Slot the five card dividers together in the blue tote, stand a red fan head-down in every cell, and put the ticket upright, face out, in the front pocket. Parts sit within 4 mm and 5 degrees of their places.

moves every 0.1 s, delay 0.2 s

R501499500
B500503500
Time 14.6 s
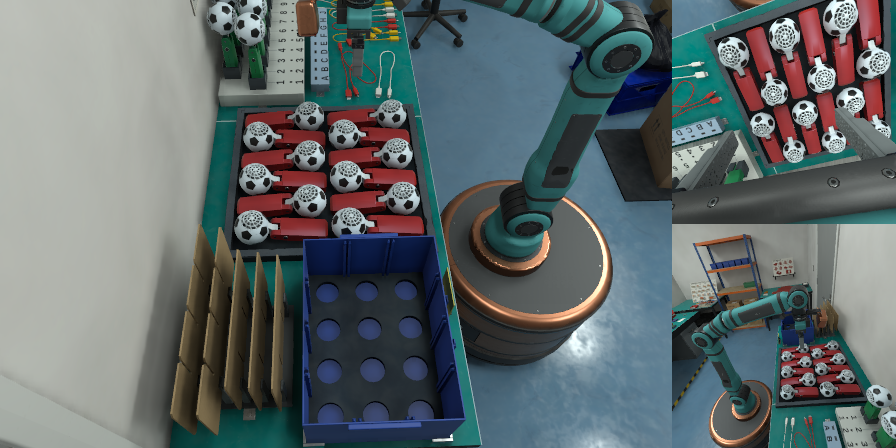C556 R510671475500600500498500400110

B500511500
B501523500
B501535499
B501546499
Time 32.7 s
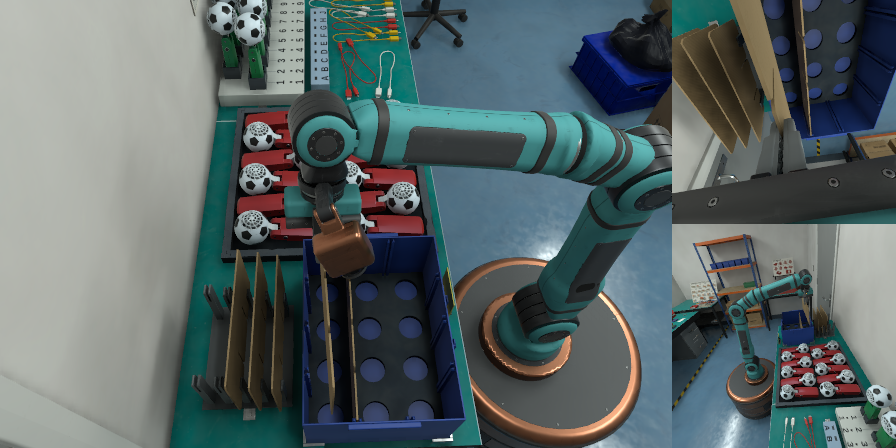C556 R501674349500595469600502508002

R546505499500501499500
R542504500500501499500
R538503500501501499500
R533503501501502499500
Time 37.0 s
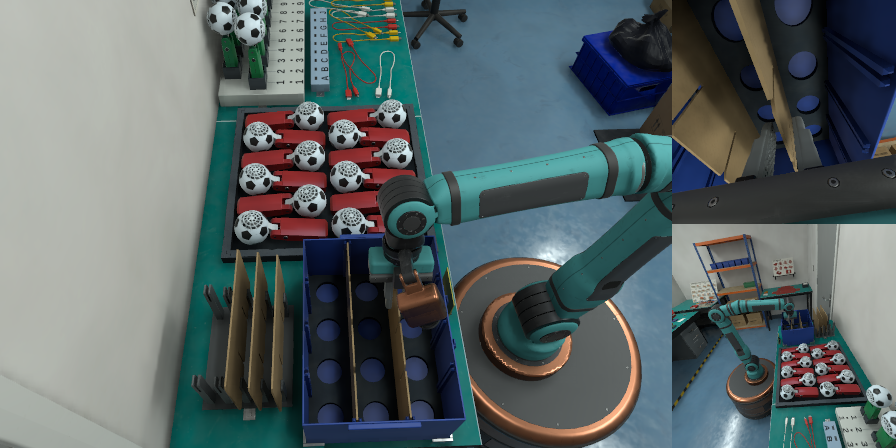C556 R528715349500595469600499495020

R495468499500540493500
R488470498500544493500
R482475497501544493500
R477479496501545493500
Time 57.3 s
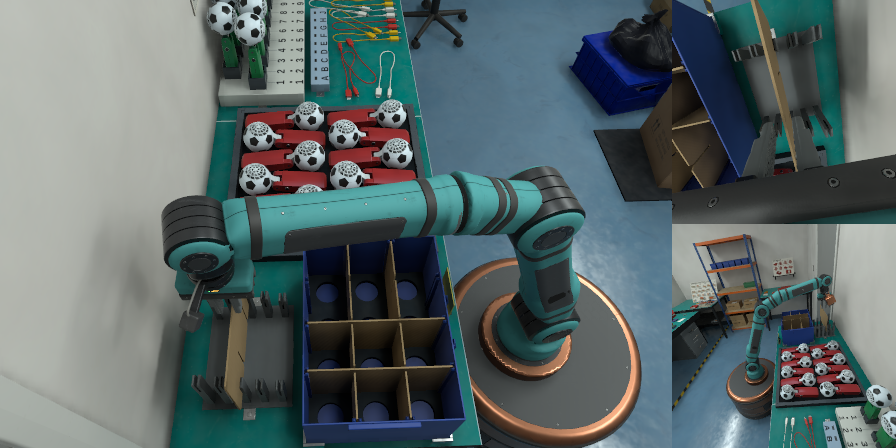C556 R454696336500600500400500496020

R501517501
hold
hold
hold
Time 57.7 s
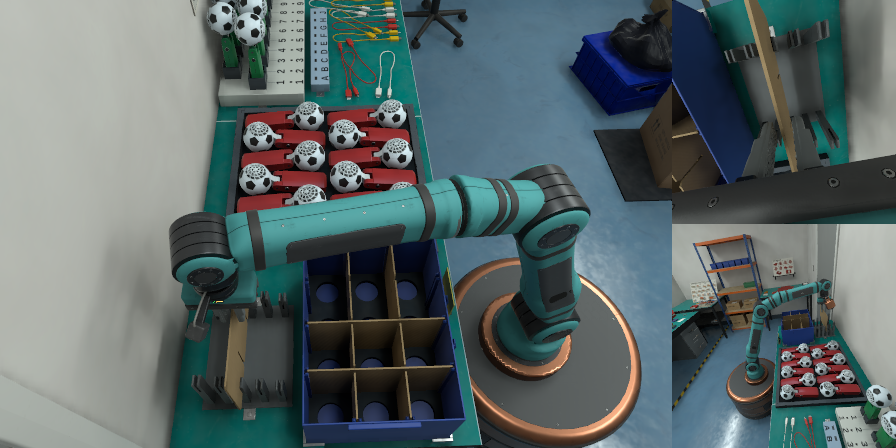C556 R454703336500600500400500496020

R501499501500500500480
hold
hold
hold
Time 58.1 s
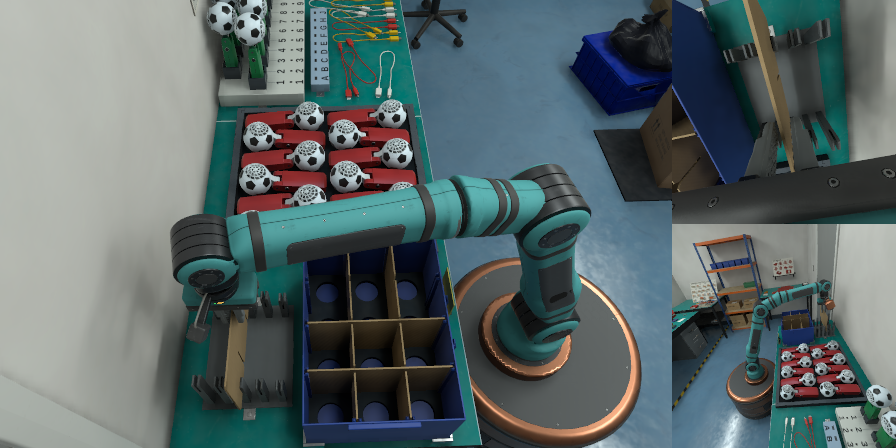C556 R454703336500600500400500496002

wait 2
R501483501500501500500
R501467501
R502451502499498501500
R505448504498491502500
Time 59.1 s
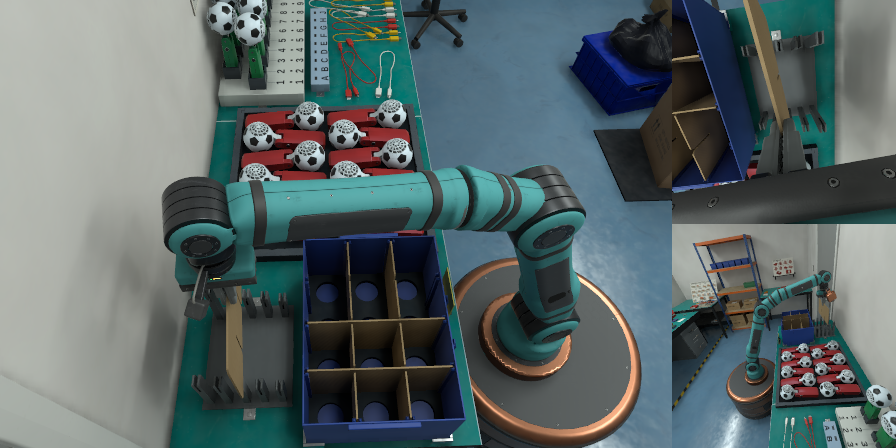C556 R458682338499600497403498476002

R567481526498456502500
R573488528500456501500
R576495528501456501500
R576500529502456502500
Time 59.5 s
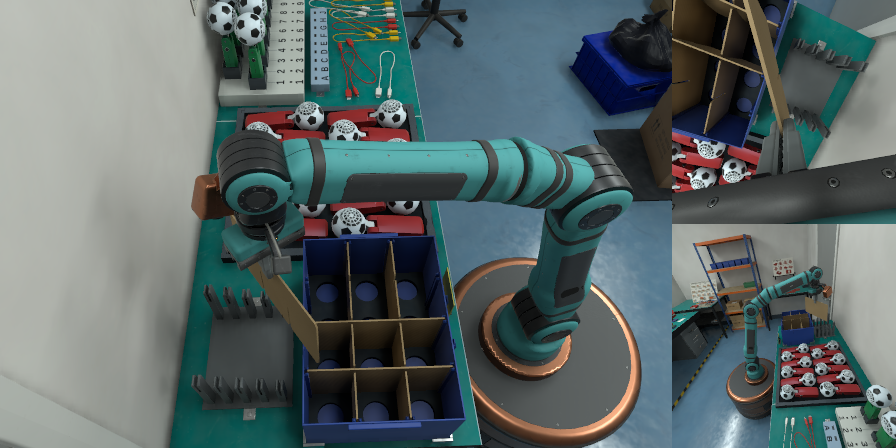C556 R483674348499600494434495425002

R572504527503456502500
R567507525504458502500
R556508521504462501500
R545508517504469500500
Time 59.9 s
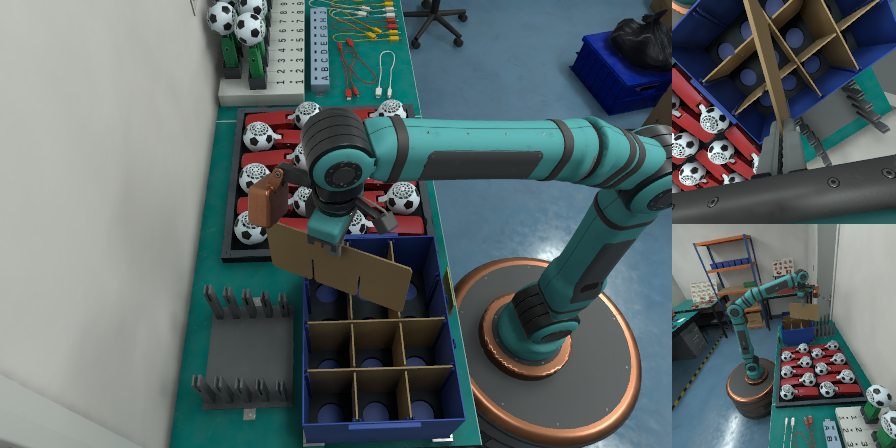C556 R508676357499600497481497402002

R528504511502480499500
hold
hold
R501499500500500500500
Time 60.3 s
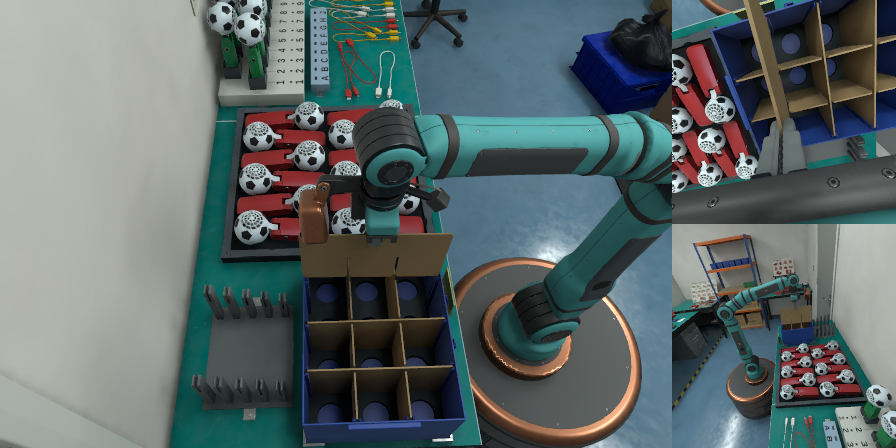C556 R517678361500600500504500400002

R501499500
hold
hold
hold
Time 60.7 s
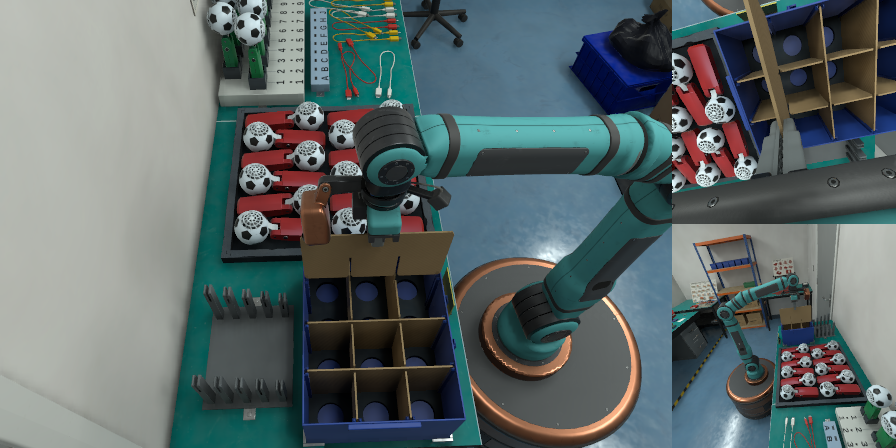C556 R517678361500600500504500400002

hold
R501503500
R501508500
R501514500
R501520500
R502532500
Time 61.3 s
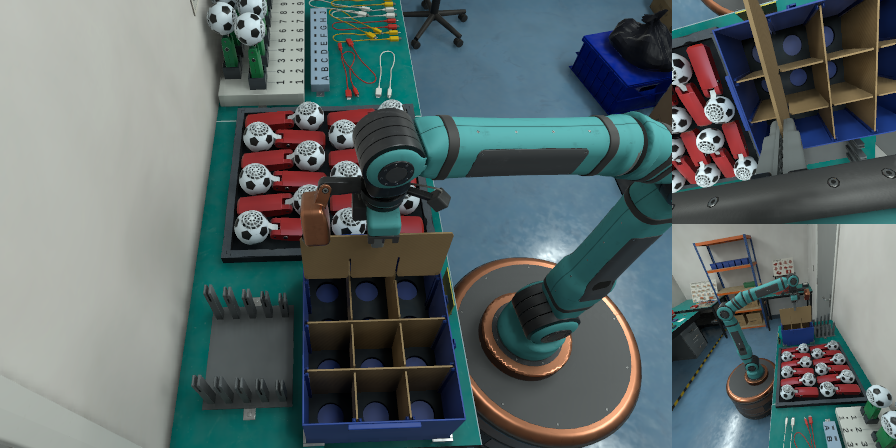C556 R517681361500600500504500400002

R502544500
R502555500
R501559500
R501558500
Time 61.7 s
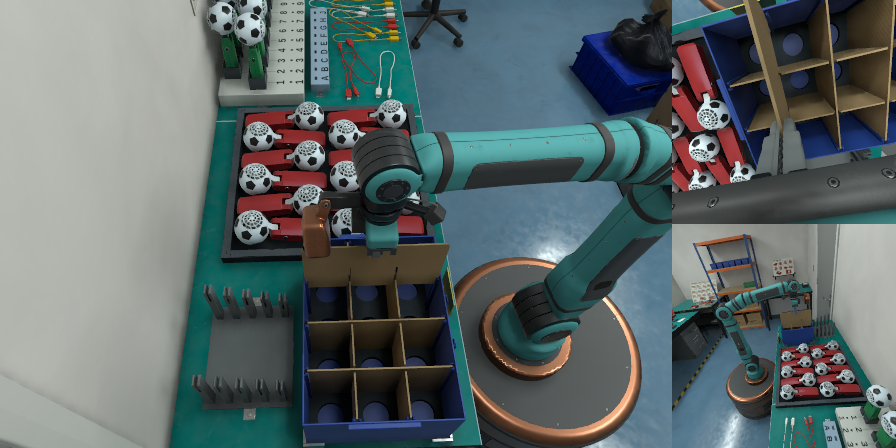C556 R517692361500600500504500400002

R501552501
R502540501
R502527501
R501513500
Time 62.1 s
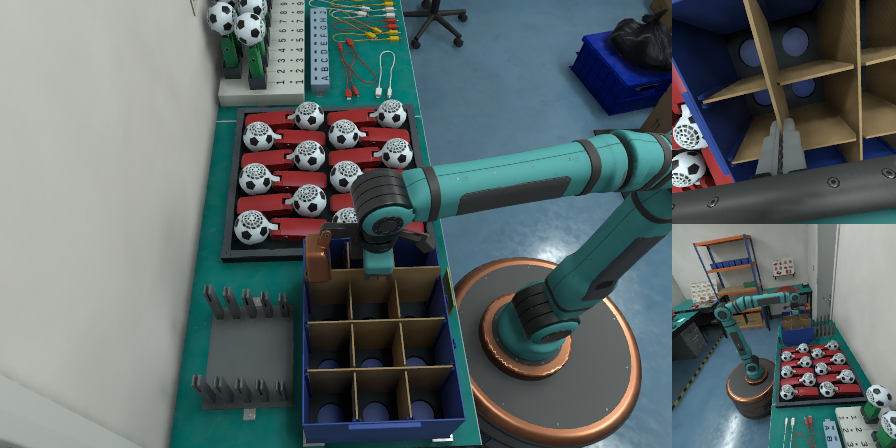C556 R517714361501600500504500400002

hold
hold
R501499500
hold
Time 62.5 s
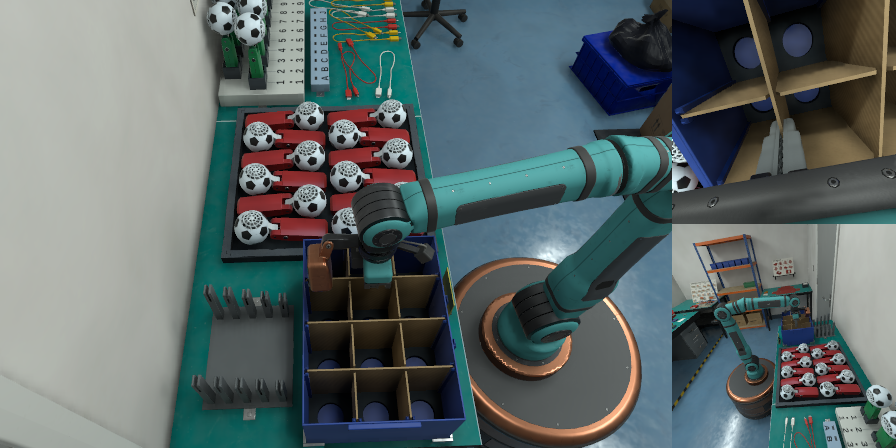C556 R517717361500600500504500400002

hold
hold
R501499500500500500518
hold
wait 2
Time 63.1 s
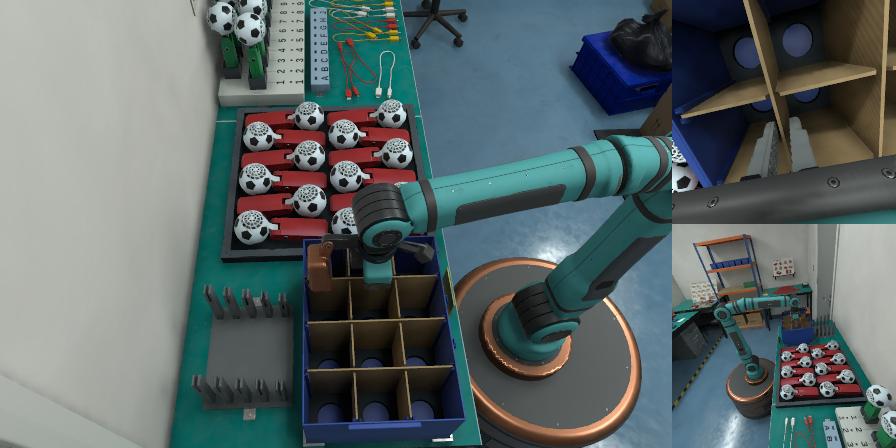C556 R517717361500600500504500400020

hold
R500491500497507500500
R500481499494517500500
R501471501490529500500
R504468504488536500534
R508471511487541500500
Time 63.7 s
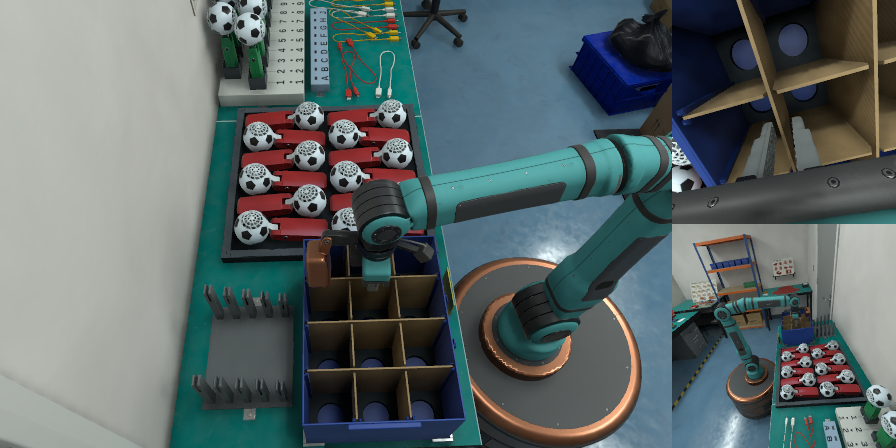C556 R517714361500600495492495400020

R512474517486542500500
R516480524486543500500
R519485529486542500500
R522491533486542500500
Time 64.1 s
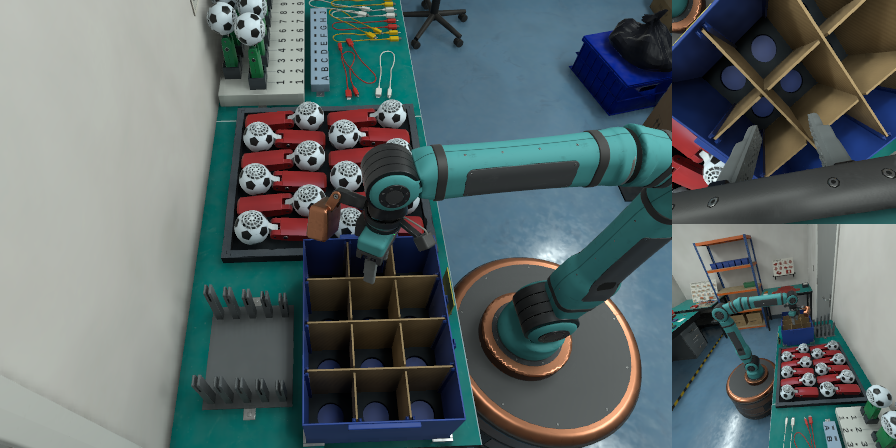C556 R520703366493597479441479422054

R524496536486542500500
R526501539486542500500
R528505540487542500500
R530510540487542499500
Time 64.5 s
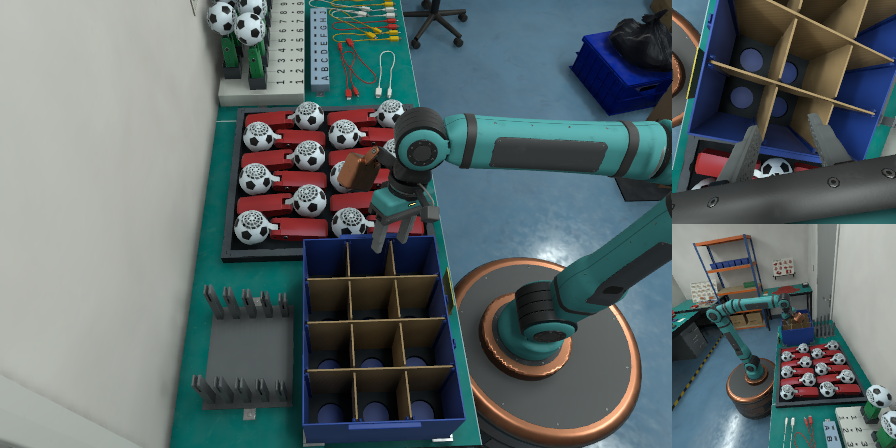C556 R527701377481593469413470461054

R530515540487542499500
R530521538487542499500
R530525536487543500500
R531528533487543500500
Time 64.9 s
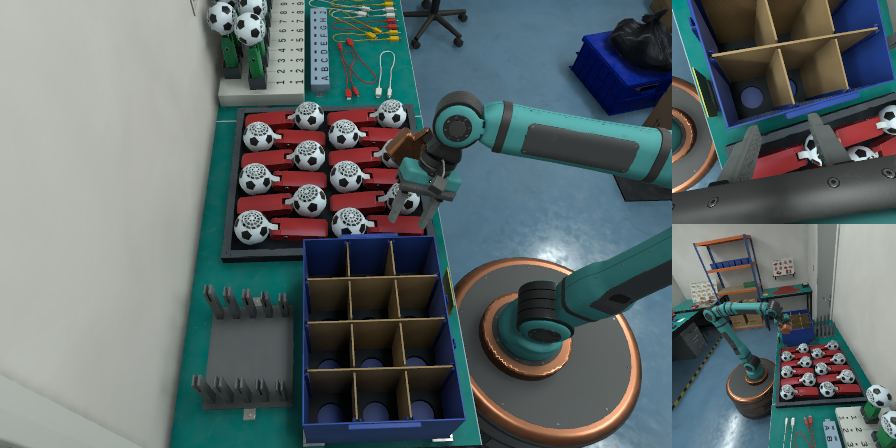C556 R538706393463587468407469522054

R530530531487543500500
R529532529487542499500
R527533526487542499500
R524531523487542499500
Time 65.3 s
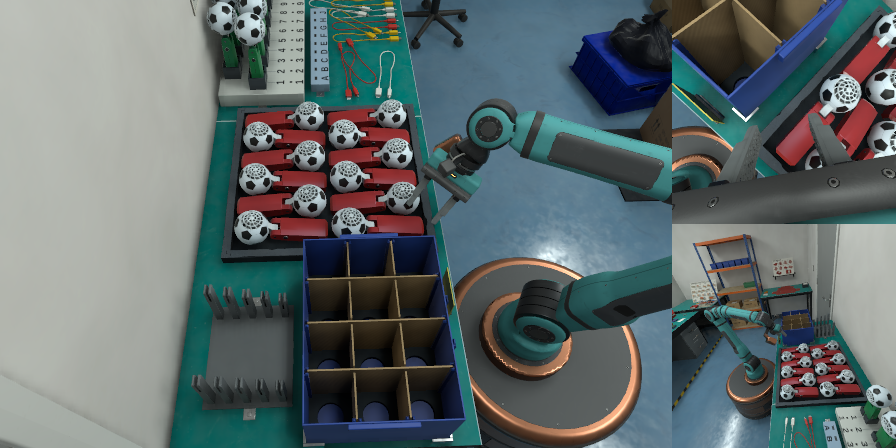C556 R547715403450583475428476565054

R522529521487542499500
R518524517488538499500
R515520514490533499500
R509513508494522499500
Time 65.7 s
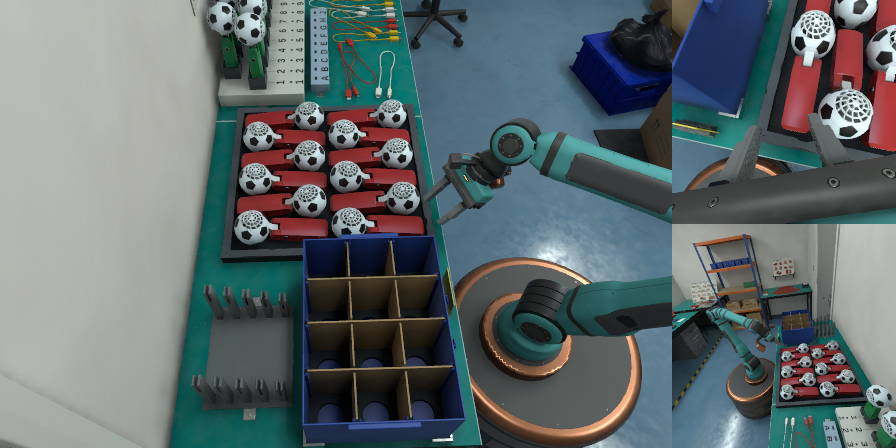C556 R555726411441580489470491595054

R505507505
hold
R500499501500500500500
R500499500
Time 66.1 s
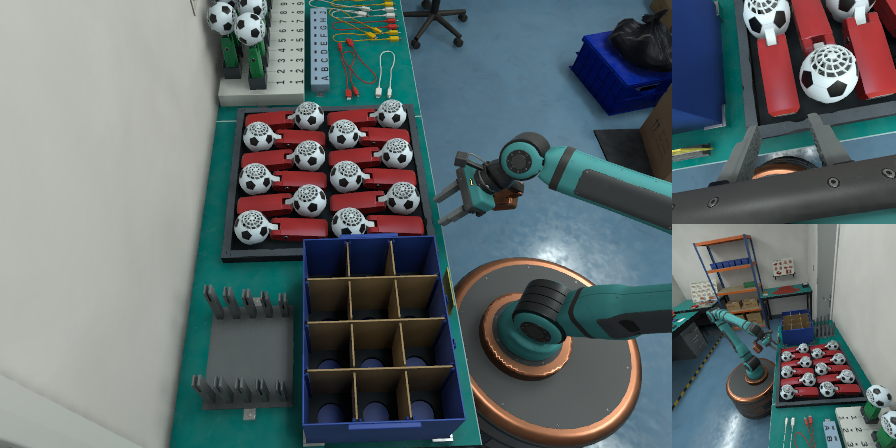C556 R558731414440580498495498600054

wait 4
R500500501
hold
R499500500
hold
R500500500
hold
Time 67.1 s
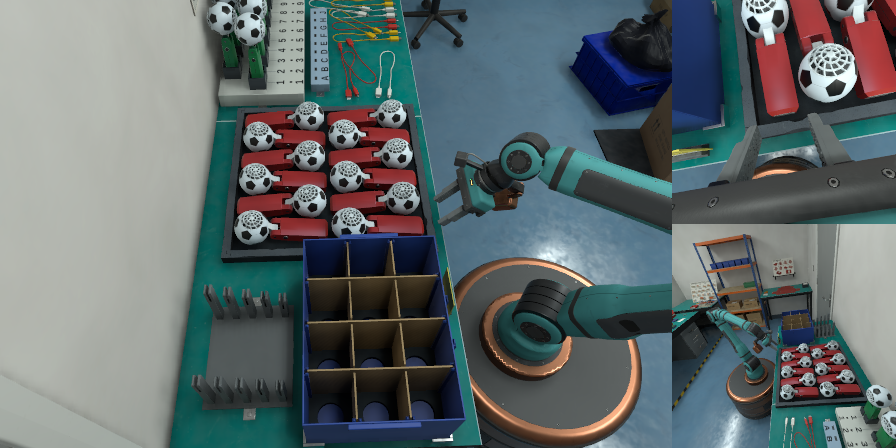C556 R558731413440580498495498600054

R500500501
R495507500
R489516499499500500500
R480530499
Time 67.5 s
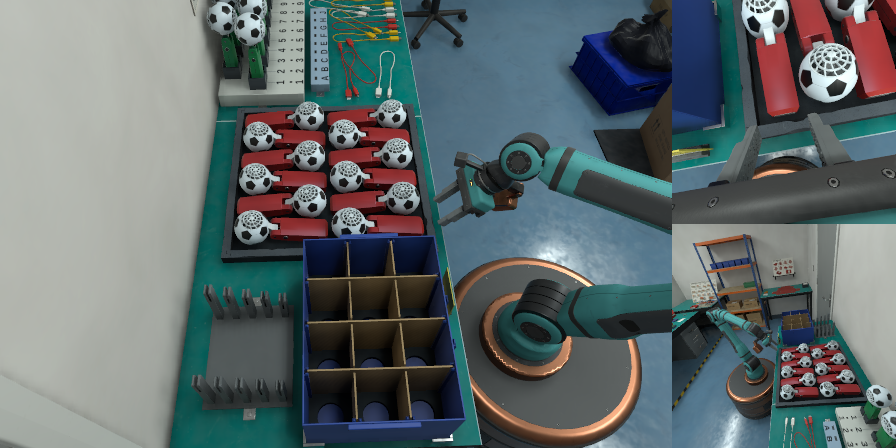C556 R557731414440580498495498600054

R474539499498501500500
R474539499
R479531500
R488518500
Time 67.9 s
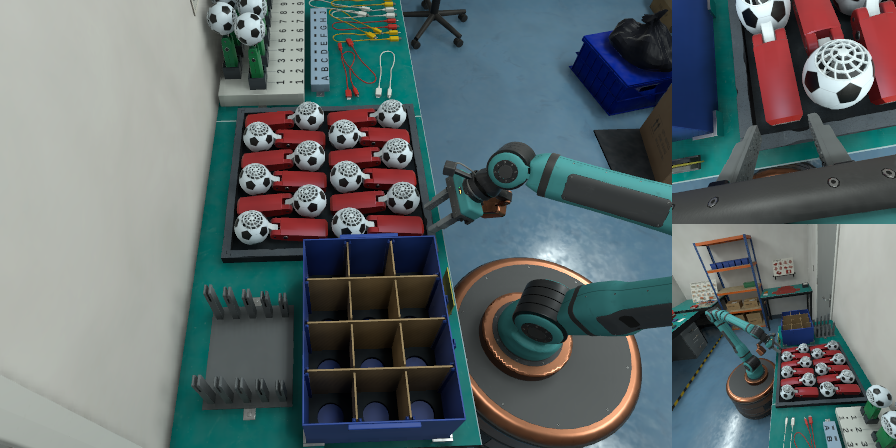C556 R550741413440580497495500600054

R494509500
hold
hold
R501499500500500500460
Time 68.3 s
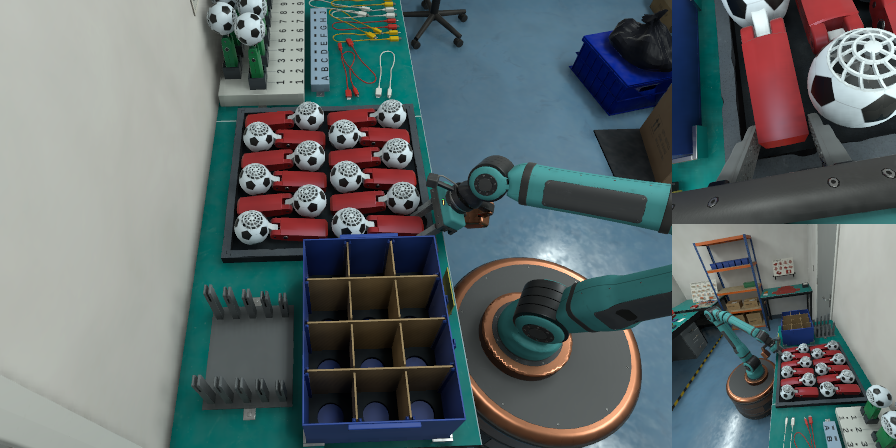C556 R546748413440580497496500600054

R501499500500500500460
R501499500500500500460
hold
R500500501
R500500501500500500490
R500500501500500500490
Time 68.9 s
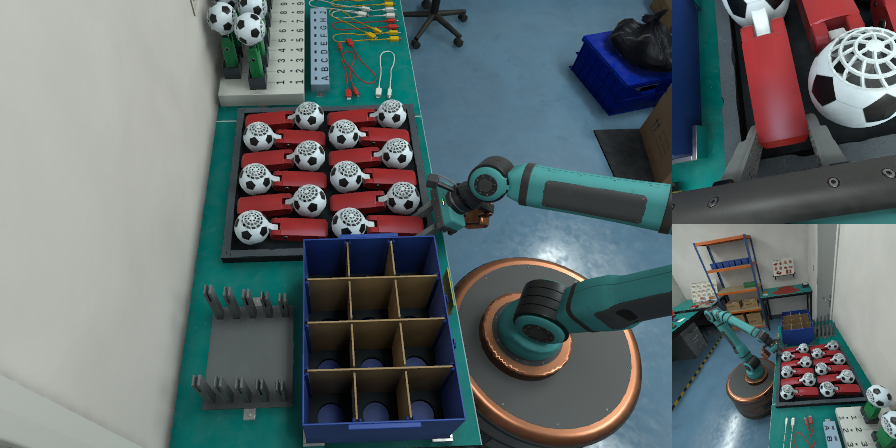C556 R546748413440580497496500600048

R500500500500500500490
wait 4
R504482498507502506500
R507463496515503512500
R506442493524501516500
R502434491529498516500
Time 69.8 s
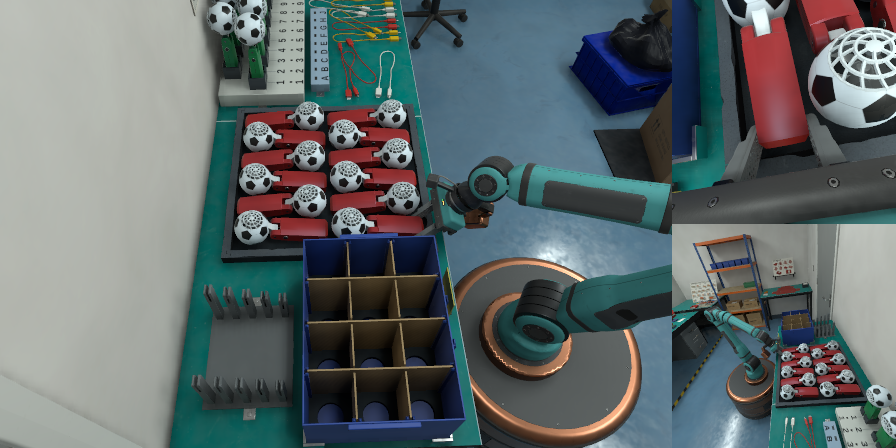C556 R546746413438579501497496600048

R494429488533492514500
R488426485536488512500
R484429480536485509500
R481437475534484506500
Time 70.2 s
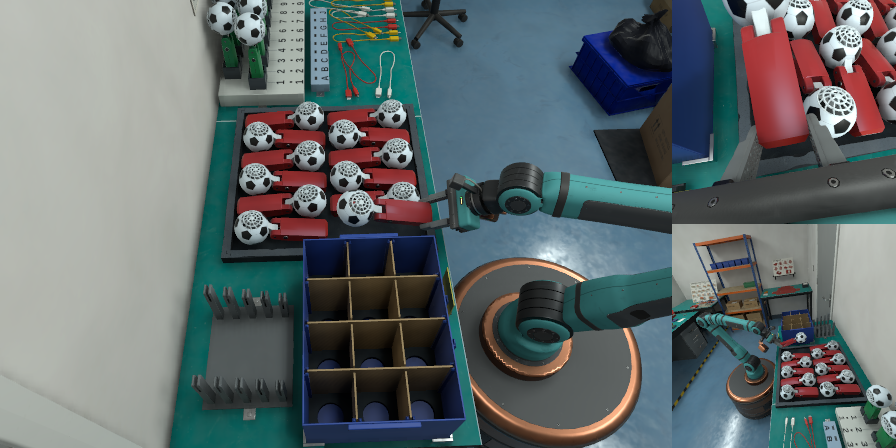C556 R547723409425562523496461592048

R480446470532484503500
R477450463531483501500
R475453458531482499500
R472456451532480498500
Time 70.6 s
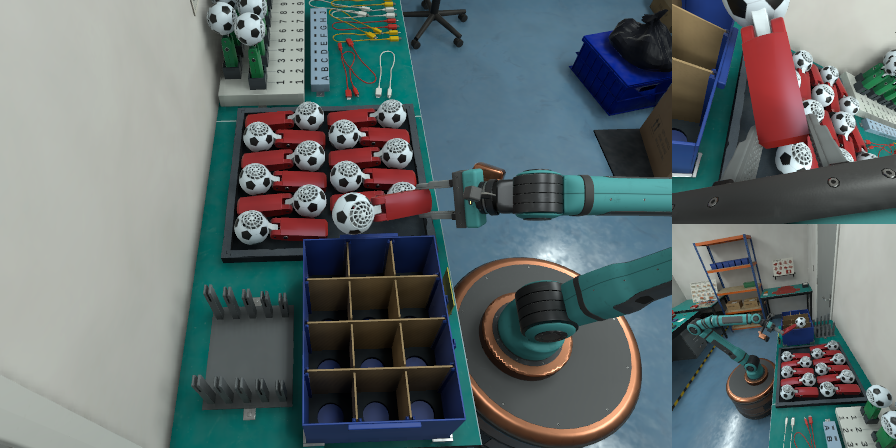C556 R540699398416544531483423562048

R471457445533478497500
R468459439534477496500
R467461435535477496500
R465465432536477495500
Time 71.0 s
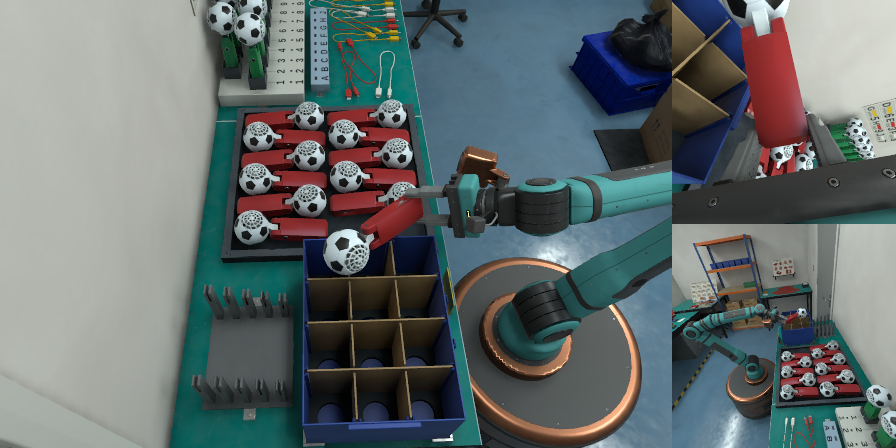C556 R530684380410536524468407520048

R465467430537476495500
R464470428537476495500
R465472428537477495500
R466475428536477494500
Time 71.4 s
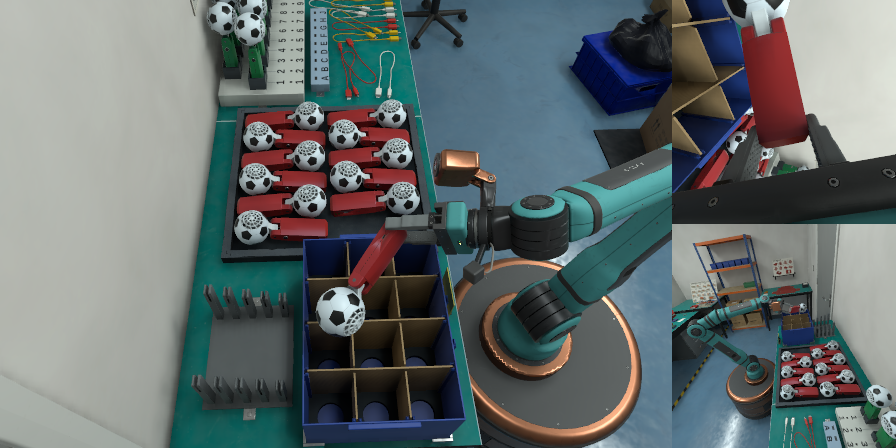C556 R518672355407534514463413468048

R467477430537478494500
R468480432537477493500
R470483436537478493500
R472486441536477492500
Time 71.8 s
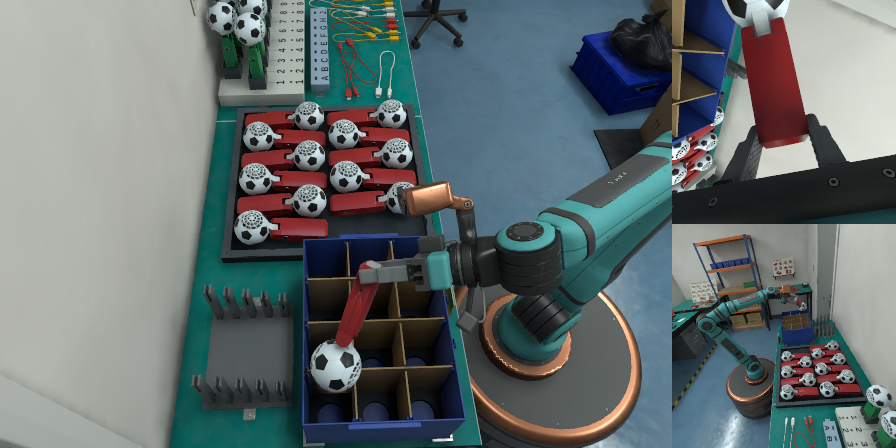C556 R506664330407537505472441424048

R476489447536477493500
R480493456533479493500
R484496465528482494500
R489498477519487495500
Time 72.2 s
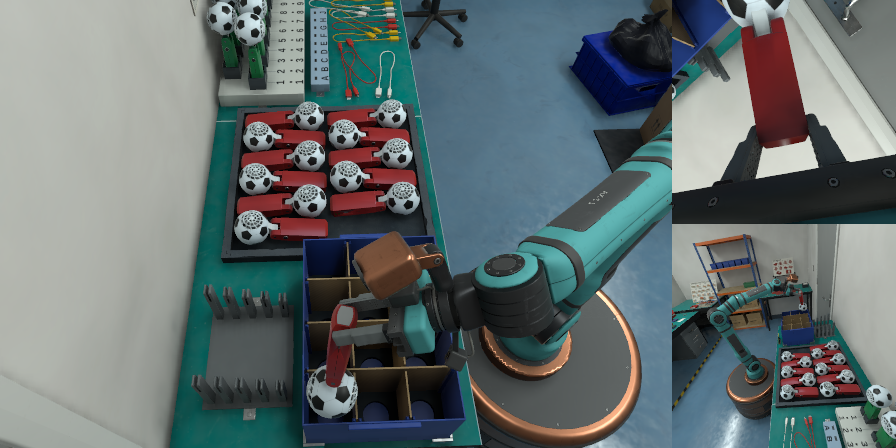C556 R498660312410544499490478403048

R495499488
R500499498503497499500
hold
hold
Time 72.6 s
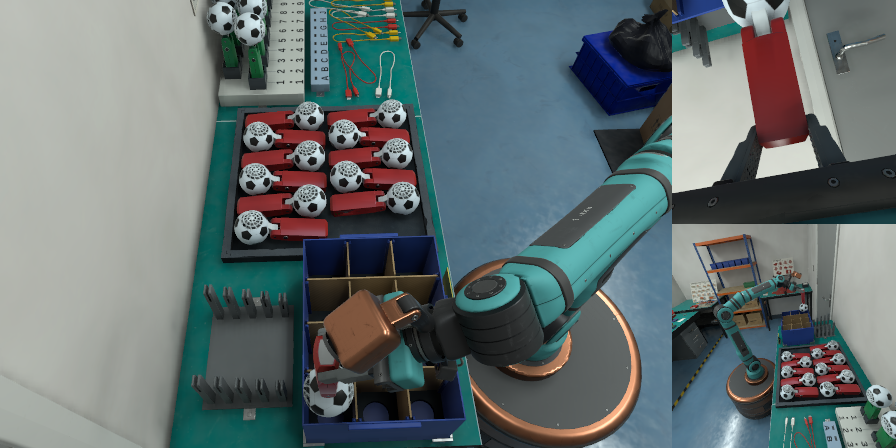C556 R495660304413549496504500400048

hold
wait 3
R502497501
hold
hold
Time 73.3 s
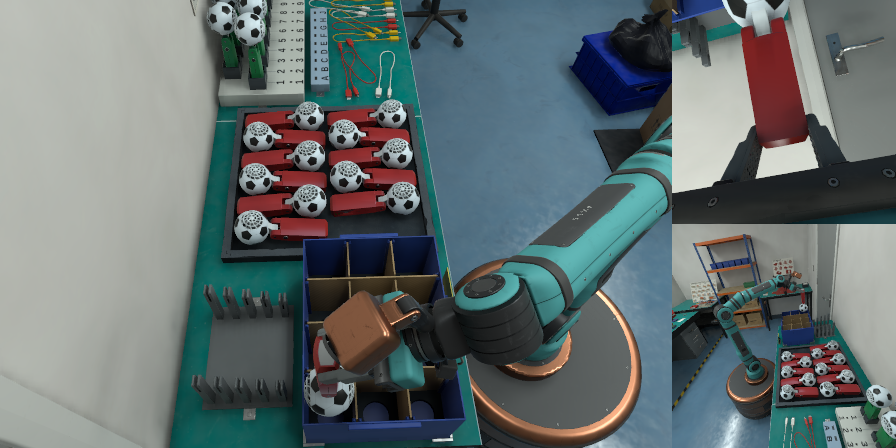C556 R495660304413549496504500400048

hold
R501500501
R501509501
R501520502
R501536502
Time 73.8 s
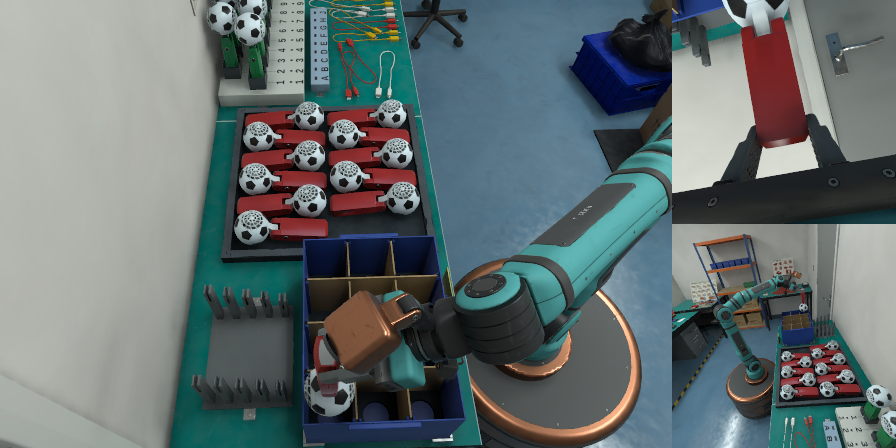C556 R495660304413549496504500400048

R501549501
R501560501
R502563501
R502561501
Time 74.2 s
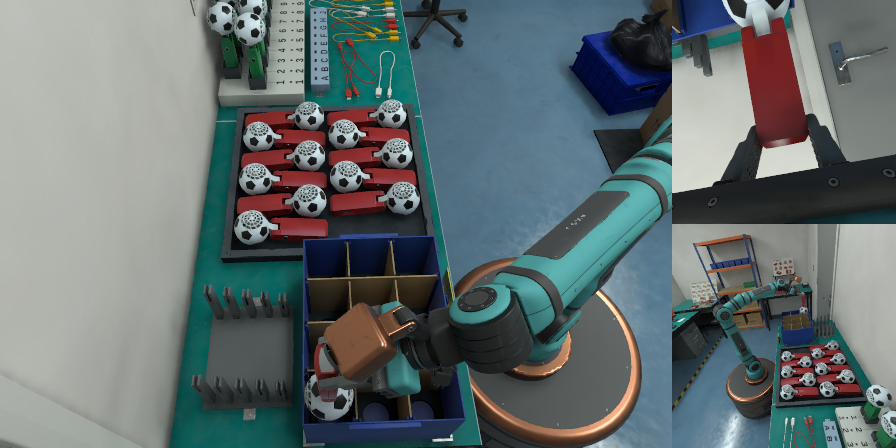C556 R494676304413548496504500400048

R502556501
R502544500
R502531501
R502515501
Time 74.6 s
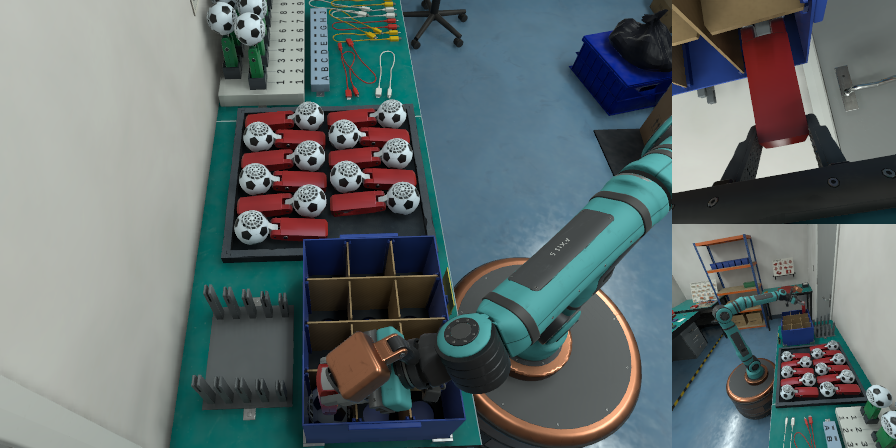C556 R495697304413549496504500400048

hold
hold
hold
R501499501500500500500
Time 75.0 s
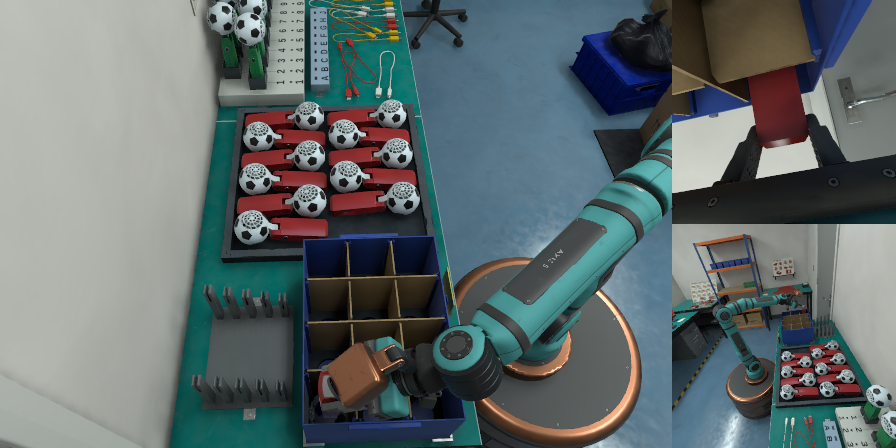C556 R495701304412548496504499400048

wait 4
R501498501
hold
hold
R501498501500500500514
hold
hold
